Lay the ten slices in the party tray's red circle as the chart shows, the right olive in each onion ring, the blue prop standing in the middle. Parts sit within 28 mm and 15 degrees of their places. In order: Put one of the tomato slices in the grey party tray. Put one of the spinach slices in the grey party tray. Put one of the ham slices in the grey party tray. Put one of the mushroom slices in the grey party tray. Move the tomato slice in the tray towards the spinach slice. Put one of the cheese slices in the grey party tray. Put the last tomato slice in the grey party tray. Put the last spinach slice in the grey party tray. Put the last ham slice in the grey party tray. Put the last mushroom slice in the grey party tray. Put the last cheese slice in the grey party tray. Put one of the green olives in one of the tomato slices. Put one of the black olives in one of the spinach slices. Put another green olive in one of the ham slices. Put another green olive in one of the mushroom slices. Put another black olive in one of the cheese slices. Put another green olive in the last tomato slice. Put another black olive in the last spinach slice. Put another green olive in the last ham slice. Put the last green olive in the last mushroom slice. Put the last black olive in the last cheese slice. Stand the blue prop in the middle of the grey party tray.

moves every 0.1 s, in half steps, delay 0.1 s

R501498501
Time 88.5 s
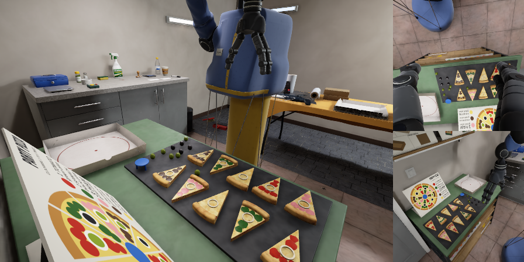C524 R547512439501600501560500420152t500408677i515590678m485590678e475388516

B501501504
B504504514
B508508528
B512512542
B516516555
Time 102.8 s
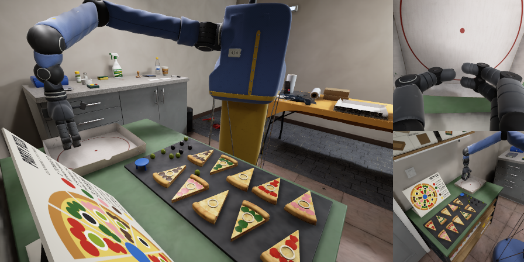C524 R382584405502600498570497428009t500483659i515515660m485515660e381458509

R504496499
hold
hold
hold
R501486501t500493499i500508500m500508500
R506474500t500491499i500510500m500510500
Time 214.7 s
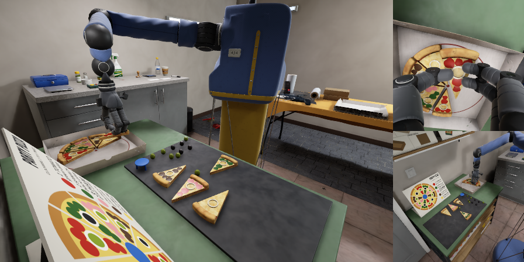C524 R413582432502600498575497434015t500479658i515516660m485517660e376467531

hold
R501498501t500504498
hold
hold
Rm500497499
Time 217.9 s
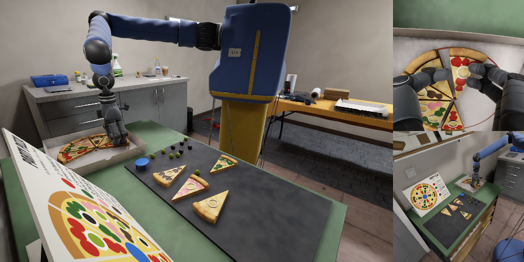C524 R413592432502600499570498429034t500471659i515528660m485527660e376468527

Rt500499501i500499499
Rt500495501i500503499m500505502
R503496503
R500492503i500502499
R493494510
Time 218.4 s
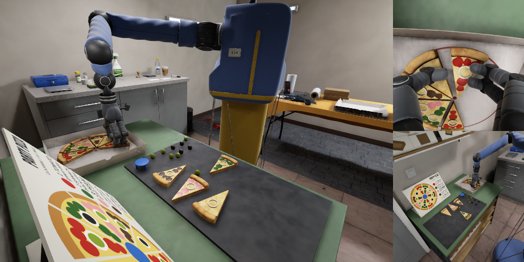C524 R413592432501600499570498429040t500468659i515531660m485529660e376468527

R484494515501502499500t500499500i500499498m500502501
R487496513511500489500i500498498
R494494503520500478500t500501500i500497499
R499494496529500472500t500502499i500496498m500501501
R499494496527500473500t500504500i500496499
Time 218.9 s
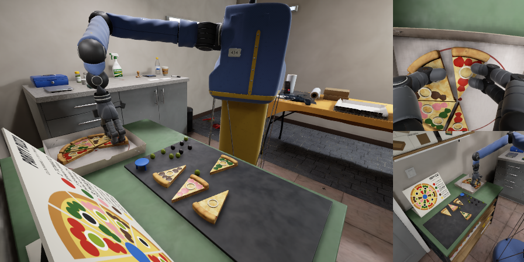C524 R410591434510599506569497428043t500466659i515532660m485530660e376468527

R503494497517500483500m500500501
Ri500499501m500498500
R504498504491500511500t500501500i500500501m500497499e496498518
R506500506479500524500
R506500506471500528500
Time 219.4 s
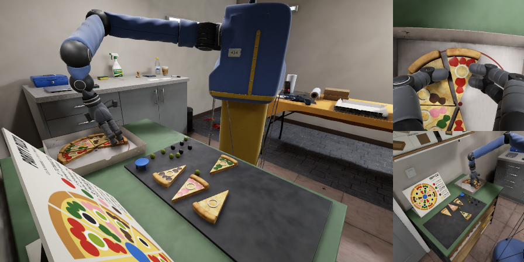C524 R410591434520597516569498428037t500470659i515528660m485530661e377468521

R506498503471500528500
R506492500481500518500
R506486500
R503484500
R501484501
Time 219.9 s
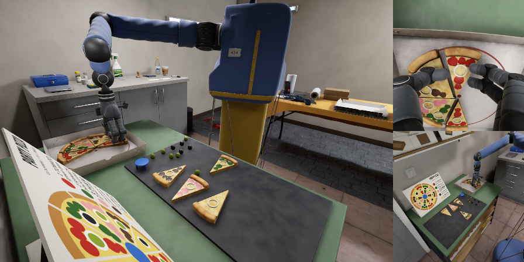C524 R410590434501600498570498428036t500470659i515528660m485529660e375469531

hold
hold
hold
hold
R503484500e500492503
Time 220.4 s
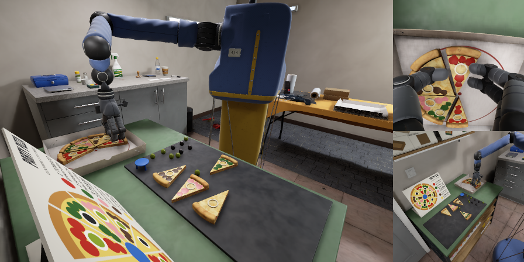C524 R410589434502600498570498428036t500470659i515528660m485529660e375468532

R506472500e500486506
R521460496
R541458491
R571466475
R598480466e514484428
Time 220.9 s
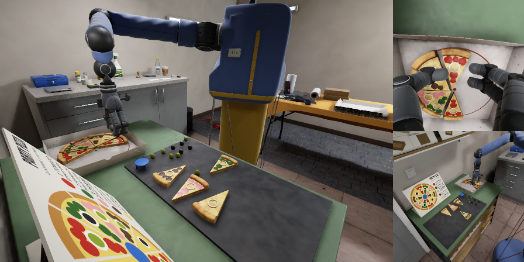C524 R416581432501600498570498428036t500470659i515528660m485529660e376465531

R611490462e519484411
R618494460e521490410
R618496460e525490408
R621498460500498497500e534494400
R621496460e538496399
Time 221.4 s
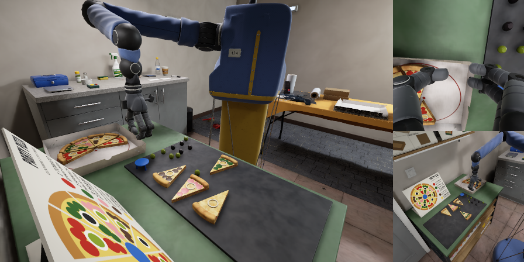C524 R445580421501600498570498428036t500470659i515528660m485529660e381461507

R622498462499498499500e542496400
R619498462e548498400
R618496460e552502402
R618496460e558502402
R621498460e566500402
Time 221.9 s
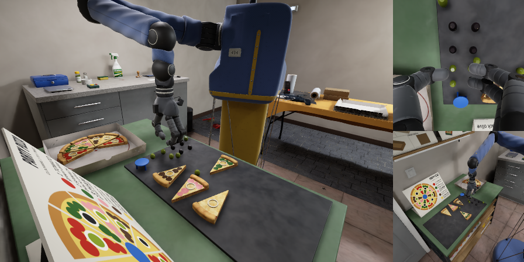C524 R476580410501600498570498429036t500470659i515528660m485529660e394458478

R619498462499498499500e570500406
R619498462e573506409
R619496462e579504412
R616500462e583502416
R604504466500498500500e587476426
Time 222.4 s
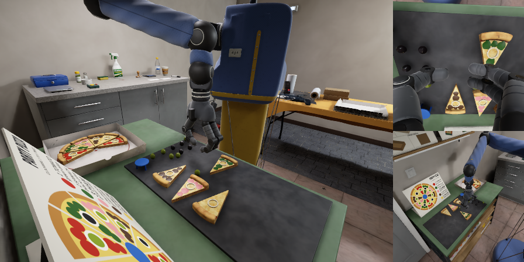C524 R510580398501600498571498430036t500470659i515528660m485529660e419457446

R589508471e576476440
R565514481499498499500e554500458
R540520489e529520475
R518514496e511516489
R507504499
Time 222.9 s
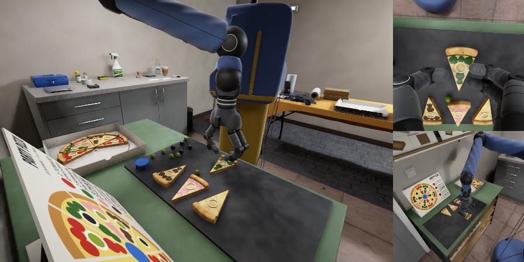C524 R525584393501600499572498430036t500470659i515528660m485529660e433455435

hold
hold
Rt500504500i500497500m500496500
Rt500501499i500499500m500499499
Rt500503498i500498499m500497499
Rt500499500i500500501m500499500
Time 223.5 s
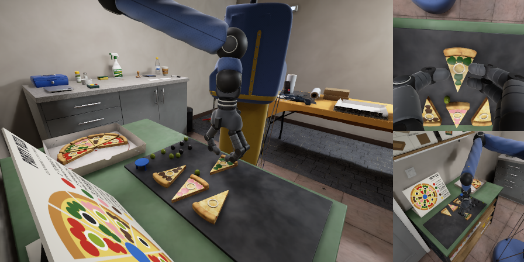C524 R525584393502600498572497431032t500472658i515527660m485527660e433456435

Rt500501500i500499500m500498500
Rt500501501i500498501m500499501
Rt500501500i500499500m500499500
Rt500501500i500499500
hold
hold
hold
R501498501
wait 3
R501508501
R500516500
R501522499500498500500
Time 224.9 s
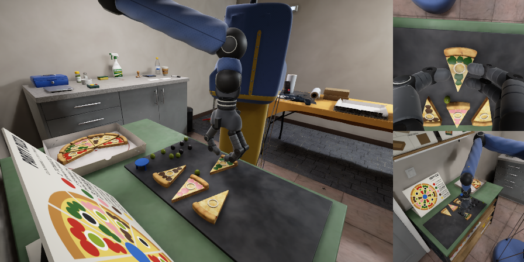C524 R525585393502600498572497431029t500473658i515525660m485525660e433456435

R501522499
R503522500
R504518501
R503510503
hold
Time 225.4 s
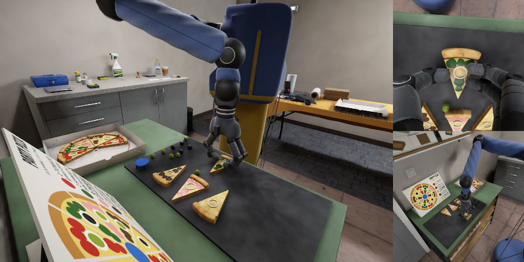C524 R525591392502600498572497431029t500474658i515525660m485525660e433461434

Rt500500501
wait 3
R503502500
Rt500499501
Rt500499502i500500501
hold
hold
Rt500507501i500495500m500492500
Rt500509500m500490500
Rt500504500i500495500m500495500
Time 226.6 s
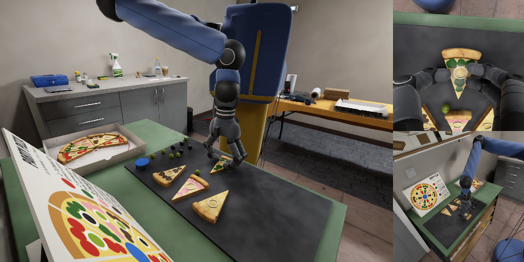C524 R524591392502600498572497431026t500475658i515524660m485524660e433461434

Rt500502500i500499500m500500499
R503502503t500498500m500498499
Rt500500499i500498499m500497499
Rt500501499i500496499m500495499
Ri500497499
Rt500503499i500497499
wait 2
